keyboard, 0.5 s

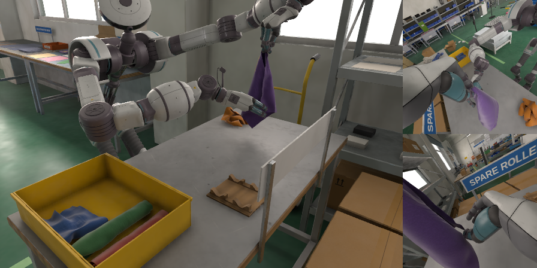R 252 427 1181, 73 51 45, 52 1 -85, 28, tips 22 33 153, 30 82 154, 6 82 155. L 271 181 1231, -10 98 15, 81 0 59, 0, tips 19 -50 153, 29 -64 155, 6 -57 152. Base. Camera 1465, 0 42 91, 100 -1 0

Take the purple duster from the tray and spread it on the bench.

R> d2 w2
